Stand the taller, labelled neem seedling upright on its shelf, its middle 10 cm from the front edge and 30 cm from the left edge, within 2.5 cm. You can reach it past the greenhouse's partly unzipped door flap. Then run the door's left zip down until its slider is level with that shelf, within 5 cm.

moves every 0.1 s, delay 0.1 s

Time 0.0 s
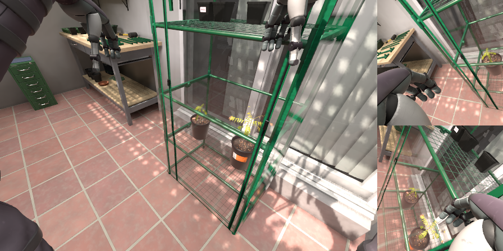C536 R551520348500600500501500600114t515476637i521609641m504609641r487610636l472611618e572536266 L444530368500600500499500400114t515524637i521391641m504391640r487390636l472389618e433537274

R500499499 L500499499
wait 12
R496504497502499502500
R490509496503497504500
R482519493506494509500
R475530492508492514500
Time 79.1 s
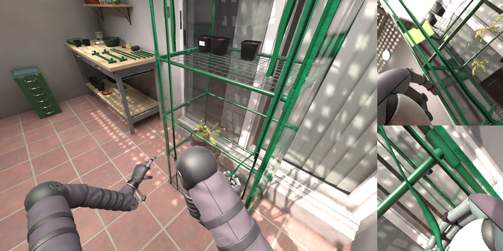C537 R550670376498517599600500502000t516532641i522546641m504544642r487542636l473545621e506577312 L446702411536550578479587455082t515525637i515391640m507465579r491467570l478468563e393619315

R504501489500497500500
R505502485500496500500
R507502481500495500500
R508503477500494500500
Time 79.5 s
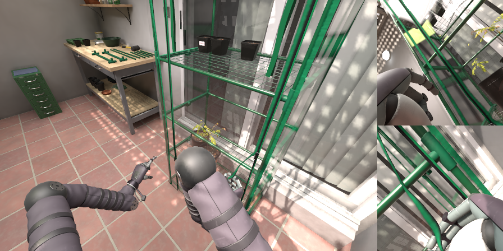C537 R551671373495517598600500505000t516532641i522546641m504543641r487542636l473545621e506578313 L446702411536550578479587455082t515525637i515391640m507465579r491467570l478468563e393619315

R510503475500494500500
R512504475500495500500
R513503477500496500500i498493497
R513503479500496500500
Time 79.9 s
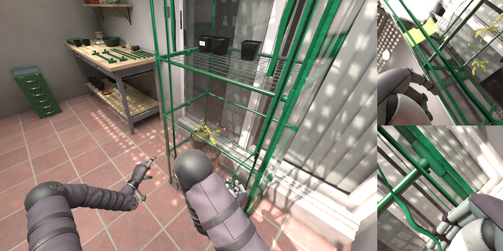C537 R552672367488517598599500512000t517532641i522545641m504542640r487542636l473545621e504581313 L446702411536550578479587455082t515525637i515391640m507465579r491467570l478468563e393619315

R514503480
R514503481499498500500
R514503483499498500500
R513503484
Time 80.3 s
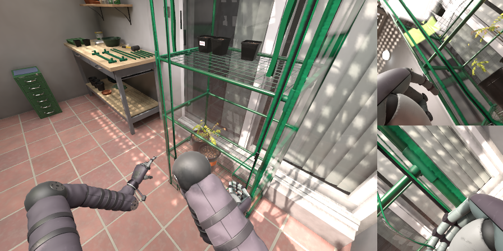C537 R555672360484517597599501516000t519531641i521545642m505539639r487542636l473545621e503584313 L446701409536550579479586455082t515525637i515391640m507465579r491467570l478468563e393618312

R512503486500499500500
R509502489
R507501491
hold
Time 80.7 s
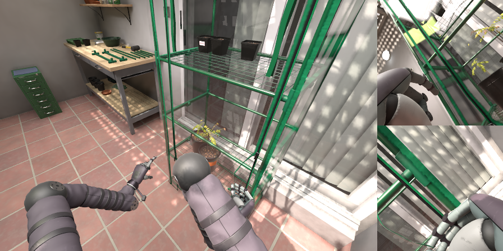C537 R557672357482517597598501518000t519531641i522546642m504540639r487542636l473545621e503587314 L446701408536550579479586455082t515525637i515391640m507465579r491467570l478468563e393618312

hold
R504500496
hold
hold
